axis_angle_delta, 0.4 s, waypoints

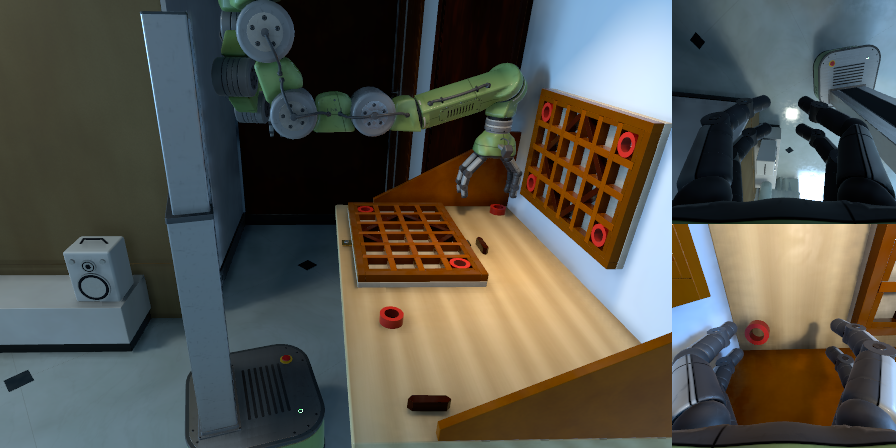R 596 -300 67, 0 1 -100, -97 26 0, 104, tips 18 -60 147, 18 60 146, -18 60 147, -18 -60 147. L 205 480 57, 1 0 -100, -18 -98 0, 30, tips 18 23 147, 18 -23 147, -18 -23 147, -18 23 147. Base. Camera -60 -1153 445, 27 86 -43, 96 -29 1

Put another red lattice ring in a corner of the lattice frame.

right position: 1.0 1.1 -4.7; rotation: -0.64 0.54 0.54 0.1; gripper: 10.4; thumb: 0.0 0.0 0.0; index: 0.0 0.0 0.0; middle: 0.0 -0.1 0.0; ring: 0.0 0.1 0.0
left position: 0.0 0.0 0.0; gripper: 2.9; thumb: 0.0 0.0 0.0; index: 0.0 0.0 0.0; middle: 0.0 0.0 0.0; ring: 0.0 0.0 0.0
base: 0.0 0.0 0.0
